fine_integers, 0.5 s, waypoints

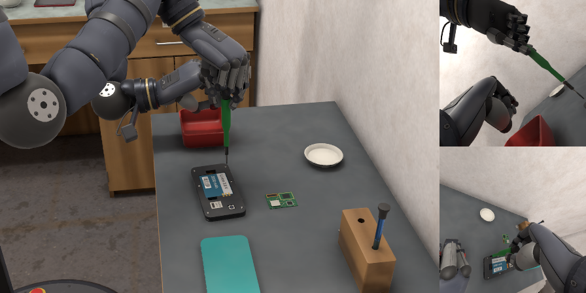R 459 -38 1024, 1 -11 -99, 95 -32 4, 3, tips 16 35 124, 16 59 125, 6 45 63, -10 43 56, -22 42 50. L 461 77 962, 84 25 -49, -51 3 -86, 0, tips 21 -44 80, 18 -48 125, 6 -43 74, -10 -40 67, -22 -39 60. Base. Camera 509 -868 1489, -6 83 -56, 100 7 -1
45910,-3846,102410,24749,17773,-864,255,1566,3450,12396,1574,5905,12483,640,4505,6297,-1028,4301,5587,-2207,4212,5038,46067,7700,96218,-16091,14336,-6669,0,2092,-4434,8035,1762,-4791,12461,605,-4336,7432,-1008,-3985,6659,-2232,-3868,5992,0,0,0

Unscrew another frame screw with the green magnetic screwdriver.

45842,-3908,102185,25160,16985,-1026,0,1767,5342,11716,1873,4123,11794,635,4512,6297,-1062,4237,5562,-2168,4216,5036,46044,7616,96227,-16081,14339,-6662,0,2097,-4401,7983,1723,-4765,12435,602,-4318,7481,-1006,-3985,6650,-2205,-3891,6005,20,-6,-2
